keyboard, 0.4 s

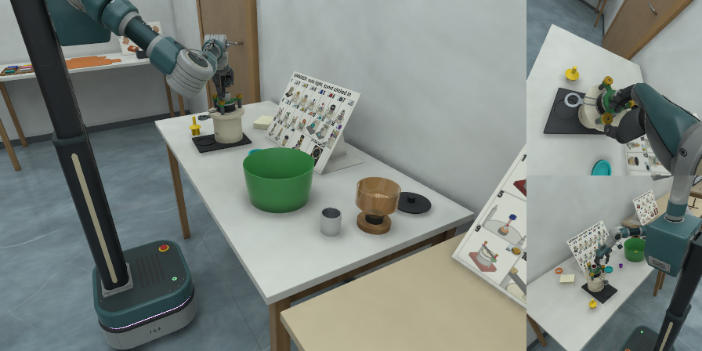R -181 374 1350, 0 100 -3, 1 3 100, 31, tips 14 24 124, 24 70 125, 7 70 126, -10 41 65, -22 40 58. Base. Camera 1333, -2 48 88, 100 4 0

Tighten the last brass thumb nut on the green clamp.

> f1 q43 j1 x1 ring 0 -1 1 little 0 -1 2
